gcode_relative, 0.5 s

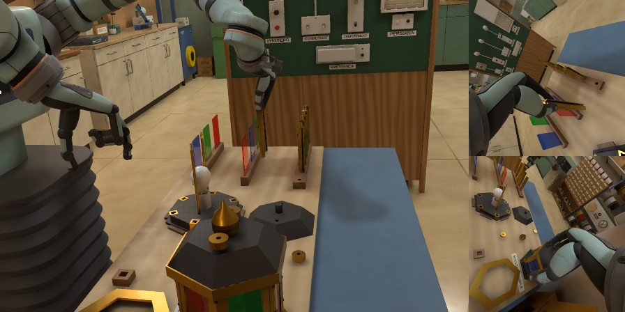R 410 -250 289, 0 0 -100, 80 60 0, 40, tips 13 3 104, 13 75 105, 5 37 62. L 546 231 231, -19 6 -98, -27 -96 0, 0, tips 12 -28 104, 14 -44 106, 5 -37 53. Base. Camera 731 -760 491, -24 91 -35, 97 22 -8

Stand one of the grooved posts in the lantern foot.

T1 G91 G1 X0.0 Y0.0 Z0.0 A0.0 B0.0 C0.0 S40.4
T2 G91 G1 X-25.9 Y-18.9 Z11.4 A0.1 B0.2 C19.4 S0.2
